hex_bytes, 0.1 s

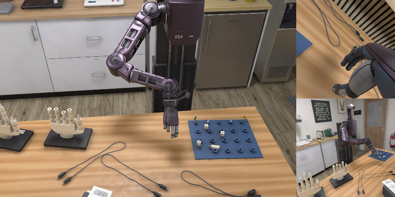R 109 920 895, 0 100 -1, 3 -1 -100, 37, tips 12 15 104, 20 64 105, 5 64 105, -9 34 55, -18 33 49. Base. Camera 1877, 0 63 77, 100 0 0

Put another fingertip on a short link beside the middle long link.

90E8168508008008008BA800800800800800800800800800800800800800800800800800800
